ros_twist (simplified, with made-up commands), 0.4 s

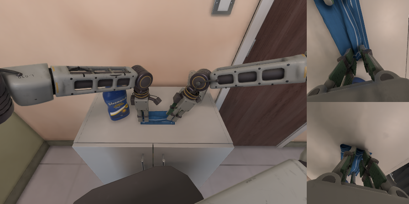R 481 -264 28, 13 37 -92, -94 33 -1, 21. L 530 -130 21, 1 0 -100, -94 33 -1, 20. Camera 103 -30 542, 68 -24 -70, -33 -94 0

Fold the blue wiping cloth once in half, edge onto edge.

right_twist: {linear: {x: 0.001, y: 0.001, z: 0.000}, angular: {x: 0.00, y: 0.00, z: -0.02}}
right_gripper: {position: 0.044}
left_twist: {linear: {x: 0.000, y: 0.000, z: 0.000}, angular: {x: 0.00, y: 0.00, z: 0.00}}
left_gripper: {position: 0.044}
